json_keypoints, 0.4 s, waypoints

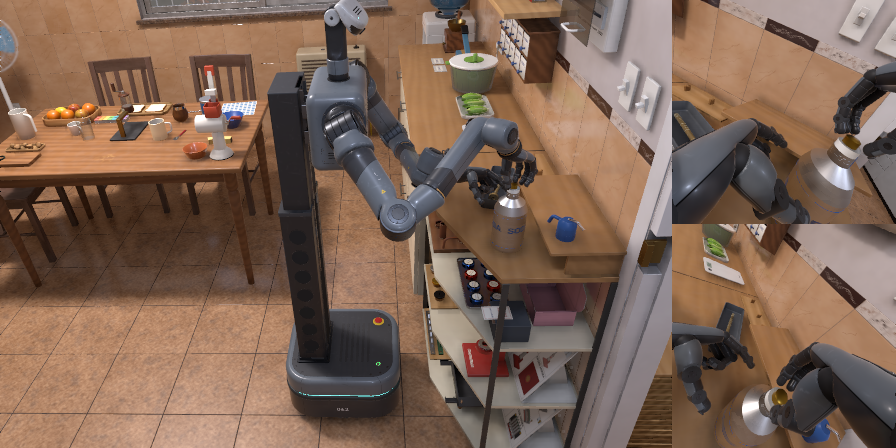R 554 -186 227, 1 0 -100, 76 65 1, 28, tips 16 26 123, 26 69 124, 6 72 124, -14 68 121. L 515 -118 141, 49 -72 -49, -82 -57 1, 58, tips 17 4 124, 28 -96 125, 6 -44 74, -13 -40 66. Base. Camera 183 -1582 1036, -9 82 -56, 100 7 -6
{"right": {"points": [553.6, -186.4, 346.6, 536.1, -201.9, 226.4, 572.8, -170.2, 226.7], "thumb": [16.3, 25.6, 123.1], "index": [25.5, 69.0, 124.3], "middle": [5.6, 72.1, 124.2], "ring": [-14.4, 67.7, 120.9]}, "left": {"points": [456.3, -31.3, 200.3, 483.2, -139.7, 141.8, 547.2, -95.6, 141.2], "thumb": [16.8, 4.0, 123.5], "index": [28.1, -96.3, 125.3], "middle": [5.6, -44.2, 74.4], "ring": [-13.1, -40.2, 66.5]}, "base": [0.0, 0.0, 0.000]}

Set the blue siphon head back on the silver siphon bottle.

{"right": {"points": [584.9, -201.7, 361.9, 554.1, -227.8, 241.8, 615.6, -174.6, 242.1], "thumb": [16.3, 8.8, 123.1], "index": [27.1, 84.9, 124.4], "middle": [5.6, 86.8, 124.2], "ring": [-16.0, 86.0, 121.0]}, "left": {"points": [456.1, -31.1, 200.5, 483.1, -139.5, 141.9, 547.0, -95.5, 141.4], "thumb": [17.0, 4.0, 123.6], "index": [28.7, -96.4, 125.3], "middle": [5.6, -43.7, 73.6], "ring": [-13.4, -40.2, 65.7]}, "base": [0.1, 0.0, 0.000]}
